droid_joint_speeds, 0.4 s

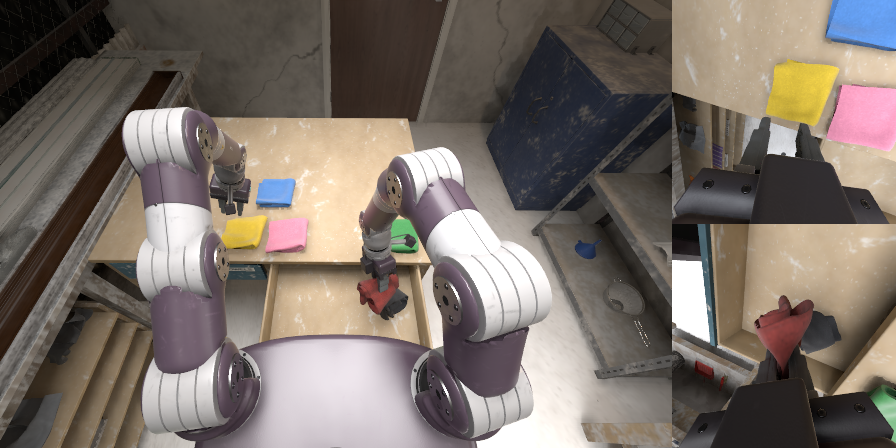R joints -16 30 47 85 -6 37 -95, 338 -125 891, -31 -15 -94, 85 40 -34, 16. L joints 7 56 -16 101 154 -36 -166, 530 301 990, 6 26 -96, 1 -97 -26, 35. Torso joints 786. Base. Head 0 55. Camera 16 1 1651, 57 0 -82, 0 -100 0

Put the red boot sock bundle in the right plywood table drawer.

[-0.11, -0.12, 0.18, 0.21, -0.43, -0.24, -0.11, 0.91, 0.00, 0.00, 0.00, 0.00, 0.00, 0.00, 0.00, 0.63, 0.000, 0.000, 0.000, 0.000, 0.00, 0.00]
